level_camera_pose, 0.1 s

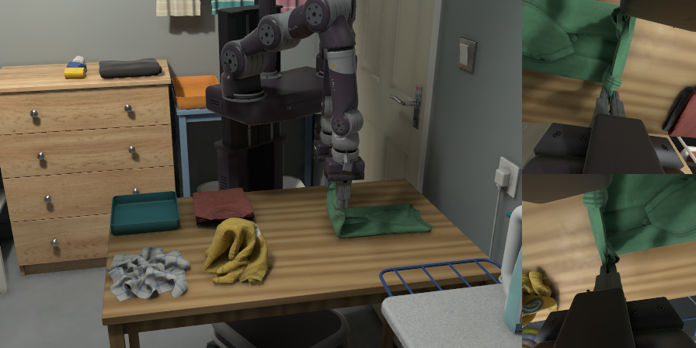R 210 685 1455, -1 100 1, 99 1 13, 4. L 194 686 1595, -1 100 0, -99 0 -13, 8. Base. Camera 792, 0 38 92, 100 1 0
R553671614499600501599501513004 L549672649499600500401500487008 B500500500

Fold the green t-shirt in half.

R560670615500600501599500513006 L556670650500600501401500487006
